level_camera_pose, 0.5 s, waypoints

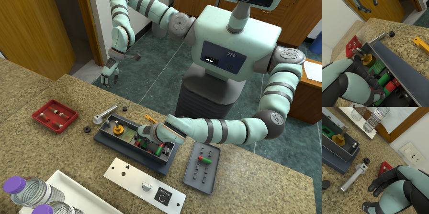R -170 535 532, 0 100 0, -64 0 -76, 19, tips 13 24 104, 20 55 105, 6 55 105. L -10 584 293, 0 100 0, 90 0 -43, 0, tips 12 -33 105, 14 -42 105, 5 -36 62. Base. Camera 646, 6 79 61, 100 -8 0
R458634383500600500436500424019t500500500i500500500m500500500 L498646323500600500590500457000t500500500i500500500m500500500 B500500500

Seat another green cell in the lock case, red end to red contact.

R457634383500600500436500424019 L498649323500600500590500457000t501491497i502509496m501500495
